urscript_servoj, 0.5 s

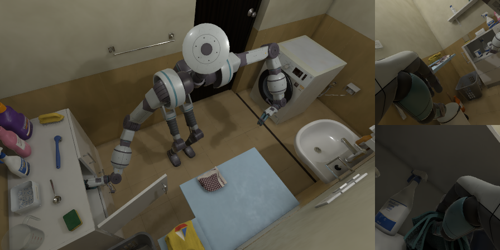R joints 1 23 34 64 -81 -71 131, 82 -949 584, -24 -89 -39, -10 -38 92, 4, tips 21 46 154, 29 71 155, 5 70 156. L joints 25 92 -47 90 5 72 41, 412 506 766, 15 -63 -76, -21 74 -65, 24, tips 21 -36 153, 30 -80 154, 6 -81 154. Torso joints 414. Base. Camera 813 -607 2055, -45 36 -82, 55 83 6
servoj([0.0218, 0.4050, 0.5930, 1.1252, -1.4080, -1.2427, 2.2811]) # right
rq_move(247) # right
set_thumb([0.021, 0.046, 0.154]) # right
set_index([0.029, 0.071, 0.155]) # right
set_middle([0.005, 0.070, 0.156]) # right
servoj([0.4306, 1.6095, -0.8235, 1.5789, 0.0845, 1.2583, 0.7079]) # left
rq_move(203) # left
set_thumb([0.021, -0.036, 0.153]) # left
set_index([0.030, -0.080, 0.154]) # left
set_middle([0.006, -0.081, 0.154]) # left
set_torso([0.414])
set_base([0.000, 0.000, 0.0000])

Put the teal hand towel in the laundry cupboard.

servoj([0.0273, 0.4044, 0.5914, 1.1151, -1.3921, -1.2243, 2.2755]) # right
rq_move(255) # right
set_thumb([0.025, 0.079, 0.141]) # right
set_index([0.029, 0.050, 0.147]) # right
set_middle([0.006, 0.058, 0.150]) # right
set_index([0.030, -0.081, 0.154]) # left
set_base([0.000, 0.000, -0.0001])
